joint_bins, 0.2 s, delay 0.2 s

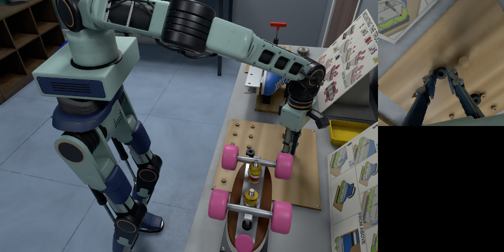R joints -146 -84 -123 75 -74 60 -113, 620 -27 23, 1 0 -100, -53 -85 0, 26. Torso joints 438. Base. Camera 462 -741 684, -17 76 -63, 98 18 -4

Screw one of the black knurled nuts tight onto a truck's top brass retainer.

129 131 130 130 129 130 128 0 128 128 128 128
